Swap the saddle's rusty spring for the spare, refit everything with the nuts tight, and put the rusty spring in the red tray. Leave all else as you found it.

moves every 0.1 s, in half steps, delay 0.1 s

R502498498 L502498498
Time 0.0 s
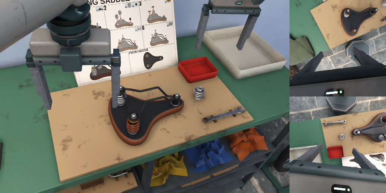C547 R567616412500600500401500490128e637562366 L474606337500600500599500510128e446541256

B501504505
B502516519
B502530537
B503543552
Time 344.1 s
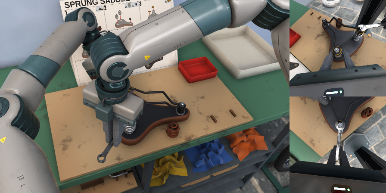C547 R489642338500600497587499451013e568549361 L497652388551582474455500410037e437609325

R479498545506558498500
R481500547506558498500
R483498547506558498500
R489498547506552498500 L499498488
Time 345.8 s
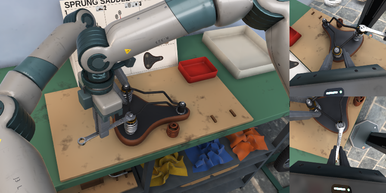C547 R482642345500600500557500418012e562547356 L497652388552582476458500409037e435610323

R487498479500498500500
R486498475
R486498475
R491498483
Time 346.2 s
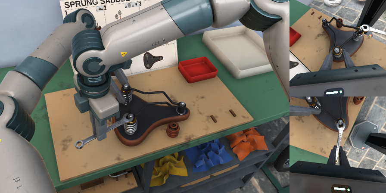C547 R480642342500600500558500419012e559547355 L497652387552582476458500409037e435610323

hold
R500498496
hold
hold
hold
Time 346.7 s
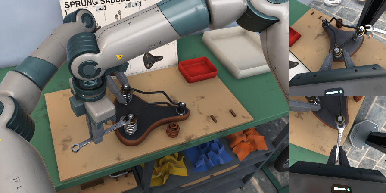C547 R478642340500600500558500419012e558547354 L496652387552582476458500409037e435610323

hold
hold
hold
hold
R504496498
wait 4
R510476501 L502498496500502500527
R522458503500502500500 L500496498
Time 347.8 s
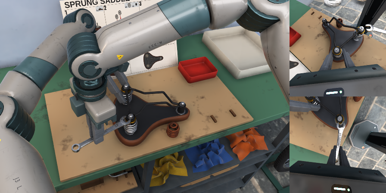C547 R479642340500600500558500419012e558547354 L496652387552582476458500409037e435610323

R559458510500504500500 L490480501
R597474516500506500500 L477458509
R627492522500508500500 L461430518
R637498525500508500500 L447410519502500504500e519434509
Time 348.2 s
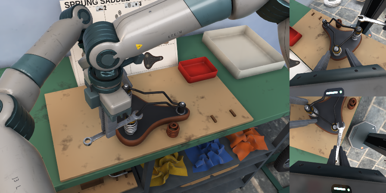C547 R489637342500600500556500417012e567542355 L493648388552582476457500410064e436608324

R639500523498508498500 L432402498505500512500
R637500523498508498500 L420406469511500523500
R635502521500508498500 L415416444514500531500
R635502523500508498500 L418424437516500533500e438414432
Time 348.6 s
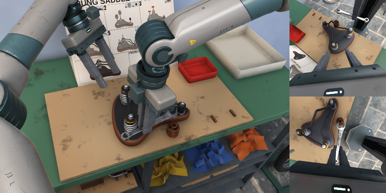C547 R513637346499600500552500415012e588538360 L482633387545587479457500410064e434596322

R635506527500510498500 L428434439514500531500e448420437
R634510537500510498500 L439444448510500527500e462432443
R629516548500510498500 L456460461507500520500e476456462
R623524558500508498500 L470472474505500514500e486466473
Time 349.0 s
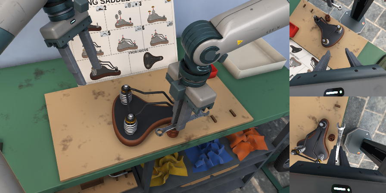C547 R536638351499600500547500412012e611538361 L469622378529595487457501409064e424583310

R614530569500508498500 L485484485e495480486
R607536577500508498500
R601540581500508498500e598552508
R599540585502508498500
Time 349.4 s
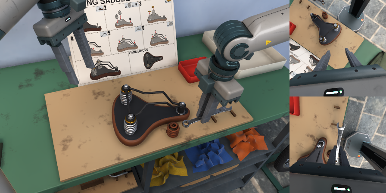C547 R555644363499600499543500410012e633545363 L466619375525596489457500410064e422578306

R597542584502508498500e594568508
R595544582502510498500e593588512 L500498496
R578556567e577600519
R557566550502506498500e549590521
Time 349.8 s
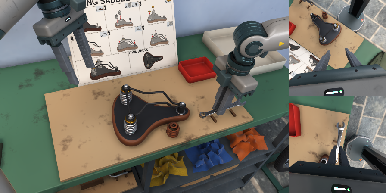C547 R572652378499600499538499408012e650557364 L466619375525596488457500410064e422578306

R530566526
R511556511
R502542500
R500530498e497528514
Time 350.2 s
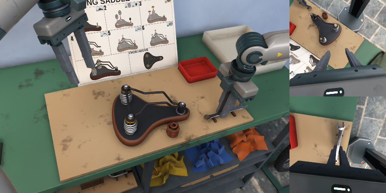C547 R577663383500600500537500407012e657569367 L466619376525596488457500410064e422578306

R500518498
hold
hold
hold
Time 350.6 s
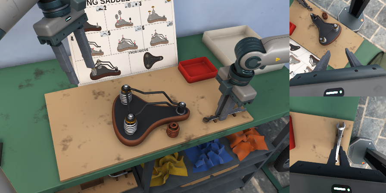C547 R577665382499600500537500407012e658573368 L466619375525596488457500410064e422578306

hold
hold
R500502498500500500524
hold
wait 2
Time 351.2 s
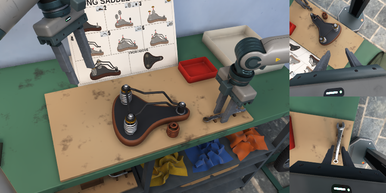C547 R577666383499600500537500407036e658573368 L466619375525596488457500410064e422578306

hold
hold
hold
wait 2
R498478498
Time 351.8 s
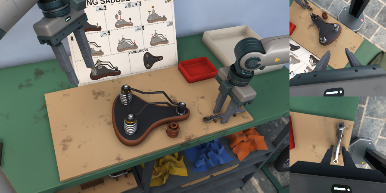C547 R577666383499600500537500407036e658573368 L466619375525596488457500410064e422578306

R496452496500496500500
R483418489500472500500
R465396480500444498522
R436398468500416498500e441448506
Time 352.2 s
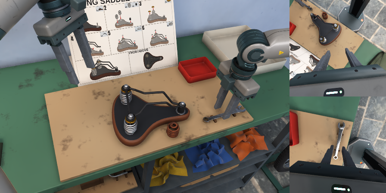C547 R576657382499600500545500411036e658570367 L466619375525596488457500410064e422578306

R409420454500402500500e417452517
R389452445500398500500
R378476440500400500500
R376492438500402500500
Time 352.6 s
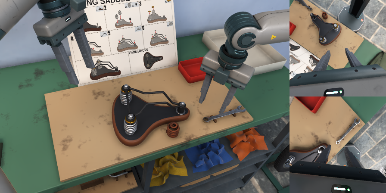C547 R560645375500600500586500449058e646562369 L466619375525596488457500410064e422578306

R376498438500406502500
R389508443500416502500e382502526
R409518452500432502500
R440528468498454502500
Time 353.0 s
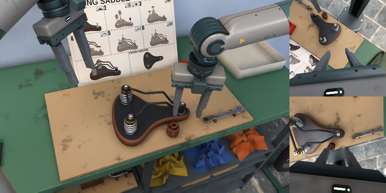C547 R540645365501600500600499501058e624560375 L466619375525596488457500410064e422578306

R469530482498476502500
R490524493
hold
hold
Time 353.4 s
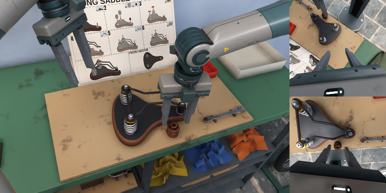C547 R534650362500600499599500516058e615563377 L466619375525596488457500410064e422578306

hold
hold
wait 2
R500514498
R500530498
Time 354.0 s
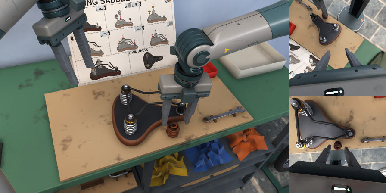C547 R534650362500600499599500516058e615563377 L466619375525596488457500410064e422578306

R502546498
R502552498
R502546498
R500534498
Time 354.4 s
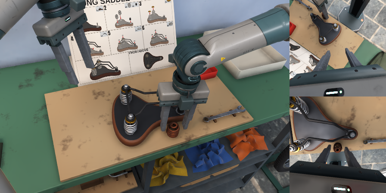C547 R534658362500600499599500516058e614567379 L466619375525596488457500410064e422578306

R500518498
hold
hold
hold
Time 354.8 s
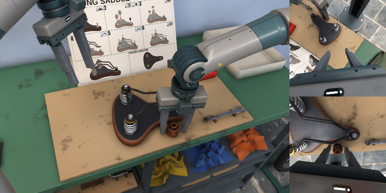C547 R534661362500600499599500516058e613569380 L466619375525596488457500410064e422578306

R502498498502500500460
R502498498502500500460
R500498498500500500460
R500498498500500500490
R500498498500500500490
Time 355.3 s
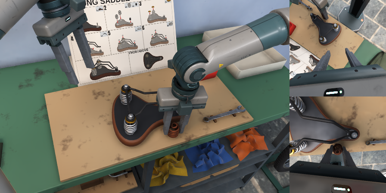C547 R534661362500600500599500516038e613569380 L466619375525596488457500410064e422578306

R500498498500500500490
hold
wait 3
R502476498
R502450498e507472488
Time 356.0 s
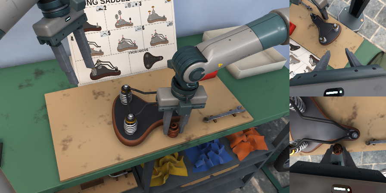C547 R534661362500600500599500516038e613569380 L466619375525596488457500410064e422578306

R502414500e513454479
R502390502
R509382519500498500500
R517392541500496500500
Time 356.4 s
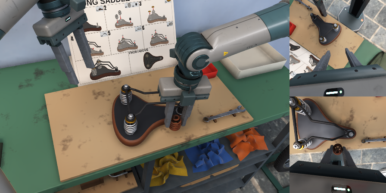C547 R534650362500600500599500516038e615562377 L466619375525596488457500410064e422578306

R529424572500492500500
R542458599500492500500
R547484615500490500500
R550496621502490500500e540530509
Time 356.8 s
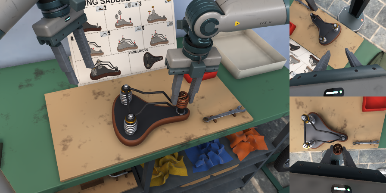C547 R538635373500600499598500520038e623560375 L466619375525596488457500410064e422578306

R550498621502488498500
R550498619502488498500
R550500619502490500500
R548500621502490500500
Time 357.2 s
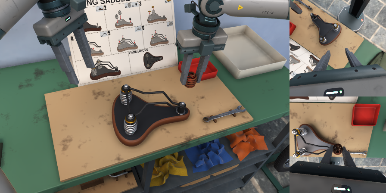C547 R547634394500600499597500526038e630565376 L466619375525596488457500410064e422578306

R548500621502490500500
R548498621504488500500
R548498621504488498500
R548500621504488498500
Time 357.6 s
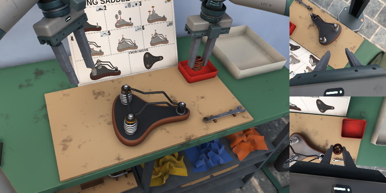C547 R555634415500600499595501532038e632570378 L466619375525596488457500410064e422578306

R545512615502488498500
R539528605502488500500
R529548574502490500500e473534516
R517560543504492500500e485532513
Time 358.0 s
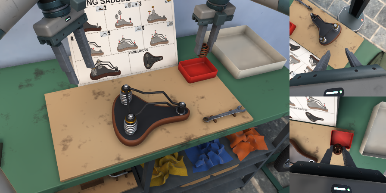C547 R563636435500600498592501539038e628575380 L466619375525596488457500410064e421578306

R507556516504494498500
R502542504502494498500
R500524498
hold
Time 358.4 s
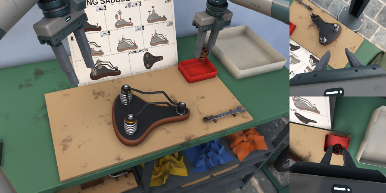C547 R566646441500600500590500543038e627579382 L466619375525596488457500410064e421578306

hold
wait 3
R498496498
hold
R496496496
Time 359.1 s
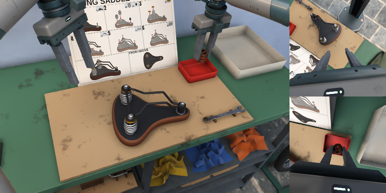C547 R566648441501600500590500544038e627580382 L466619375525596488457500410064e422578306

R498496496
hold
hold
hold
R497512492500508500500
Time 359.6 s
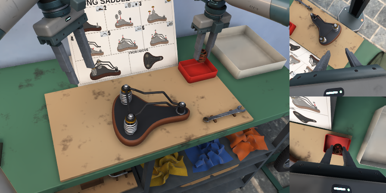C547 R565648441501600500590500544038e627580382 L466619375525596488457500410064e422578306

R495526486500514500500
R495542486500514500500
R499548492
R500546494
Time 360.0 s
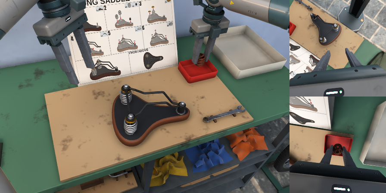C547 R564653440501600500593500538038e628582382 L466619375525596488457500410064e422578306

R500538496
R500526498
R500520498
hold
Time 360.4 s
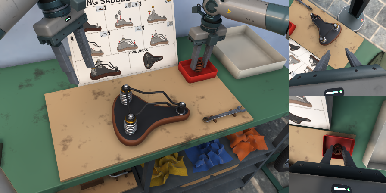C547 R564659439500600499593500537038e628585383 L466619375525596488457500410064e422578306

hold
hold
hold
R500500496500500500520
hold
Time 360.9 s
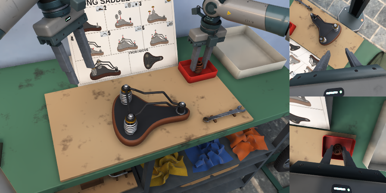C547 R564660439500600500593500537038e628586383 L466619375525596488457500410064e422578306

hold
R500498498
R500486498
R500466498
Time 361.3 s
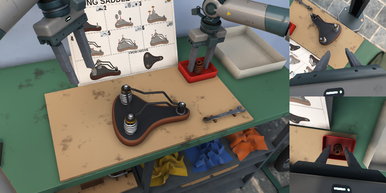C547 R564661439500600499593500537058e629586383 L466619375525596488457500410064e422578306

R500438498
R498408498
R503388490
R508380476e499444484
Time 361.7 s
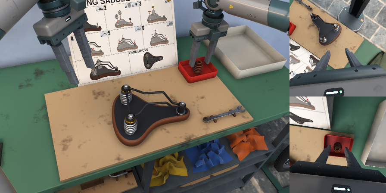C547 R565652439500600500593500537058e628582382 L466619375525596488457500410064e422578306

R519390453e523444477
R531408430e548450471
R538426412500500500500
R540438404
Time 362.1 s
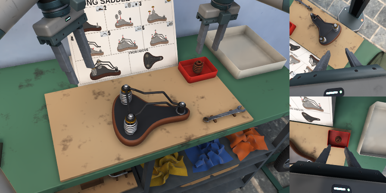C547 R567633433500600500593500537058e633573378 L466619375525596488457500410064e421578306

R538446406
R533454418
R526466436
R517476453
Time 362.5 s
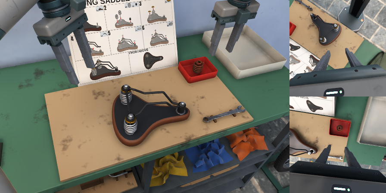C547 R574623416500600501593500537058e647567371 L466619375525596488457500410064e422578306

R512484469
hold
hold
hold
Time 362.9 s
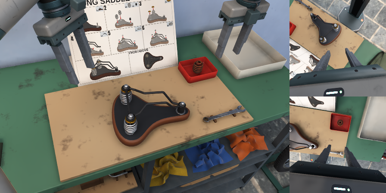C547 R576621412500600500593500537058e649567370 L466619375525596488457500410064e422578306

hold
hold
hold
hold
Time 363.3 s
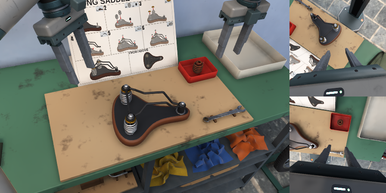C547 R576621412500600500593500537058e649567370 L466619375525596488457500410064e422578306

hold
hold
hold
hold
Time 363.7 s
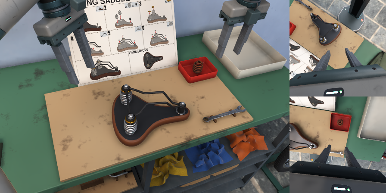C547 R576621412500600500593500537058e649567370 L466619375525596488457500410064e422578306

done
